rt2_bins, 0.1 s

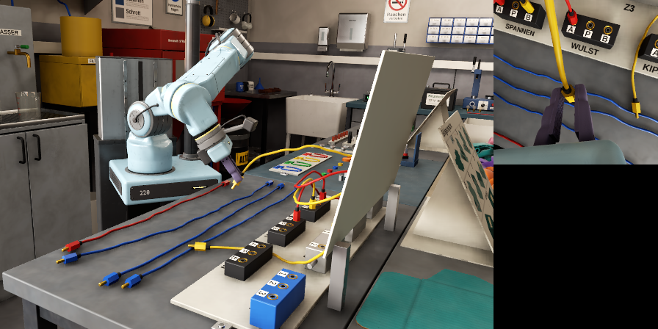R 648 51 130, 26 52 -82, 89 -45 0, 15. Camera 1506 -349 393, -87 43 -24, 43 90 4

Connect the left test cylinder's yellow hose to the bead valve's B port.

0 138 131 132 145 119 128 253
